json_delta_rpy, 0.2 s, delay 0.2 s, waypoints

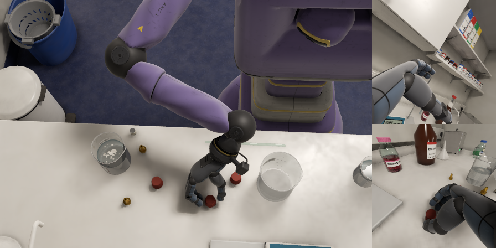R 527 -257 29, 53 19 -83, 17 -98 -11, 33, tips 17 15 106, 26 64 106, 7 64 106. L 409 40 424, 16 -98 -7, -91 -12 -39, 83, tips 17 11 104, 26 -92 107, 7 -92 107. Camera 759 -228 1055, -37 -9 -92, -7 100 -7

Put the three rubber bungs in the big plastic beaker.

{"right": {"position": {"x": 0.5, "y": 0.5, "z": -4.4}, "rotation": {"roll": -0.1, "pitch": -0.1, "yaw": 0.9}, "grip": 0.25, "thumb": {"thumb_x": 0.1, "thumb_y": 7.3, "thumb_z": 0.0}, "index": {"index_x": 0.0, "index_y": -6.7, "index_z": 0.0}, "middle": {"middle_x": 0.0, "middle_y": -6.7, "middle_z": 0.0}}, "left": {"position": {"x": -0.3, "y": -0.7, "z": 0.4}, "rotation": {"roll": 0.0, "pitch": -0.1, "yaw": 0.0}}}
